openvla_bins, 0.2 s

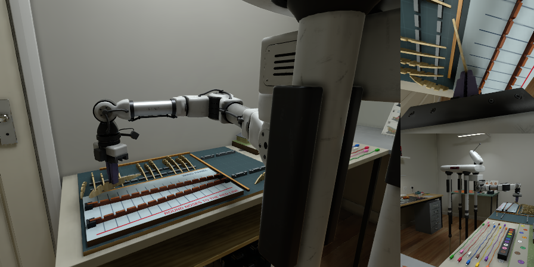R -280 148 695, 0 97 24, 84 13 -53, 3. Base. Camera 388, 0 -97 -24

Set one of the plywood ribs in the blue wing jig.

129 135 100 129 57 111 0 128 128 128
